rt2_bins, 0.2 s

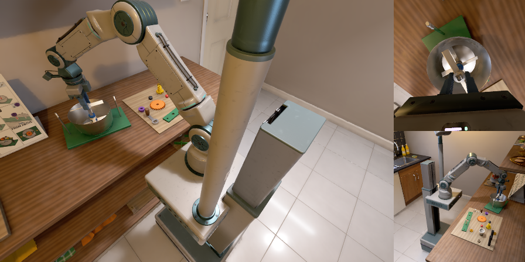R 602 205 146, 2 0 -100, 82 -57 1, 27. Base. Camera -166 336 678, 43 -52 -74, -72 -69 6

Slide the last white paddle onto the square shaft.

0 128 128 109 128 128 128 253 128 128 128
